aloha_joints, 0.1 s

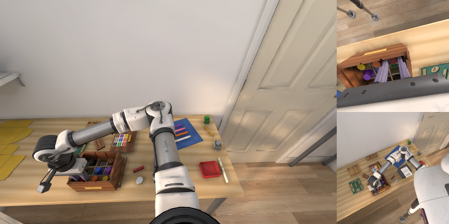R joints -20 92 -96 111 -91 84 -68, 364 451 80, 1 1 -100, -32 95 0, 27. Torso joints 654. Base. Camera 251 25 654, 72 22 -65, 30 -96 0
[-0.345, 1.609, -1.678, 1.935, -1.585, 1.459, -1.193, 0.24, 0.654, 0.000, 0.000, 0.000]

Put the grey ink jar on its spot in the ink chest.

[-0.324, 1.655, -1.616, 1.949, -1.520, 1.500, -1.185, 0.24, 0.654, 0.000, 0.000, 0.000]
